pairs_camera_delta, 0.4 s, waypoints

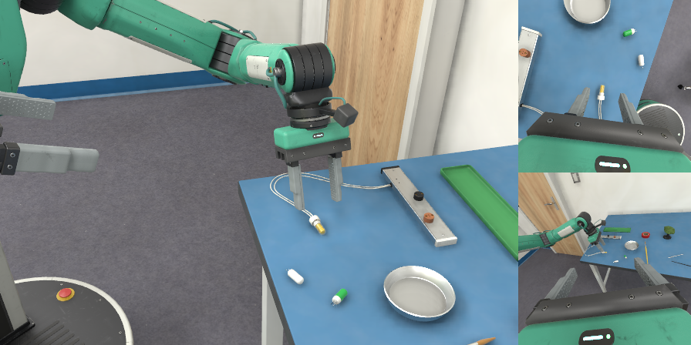R -196 -40 552, 74 5 67, 58 47 -67, 110. L 95 41 902, 12 96 26, -93 20 -30, 55. Camera 610, 0 -82 -57

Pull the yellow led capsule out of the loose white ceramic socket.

R: position x=+0 y=+0 z=+0 rotation rx=+0.0 ry=+0.0 rz=+0.0 | L: position x=+8 y=+36 z=+12 rotation rx=+0.0 ry=-1.3 rz=-0.7 grip=-10
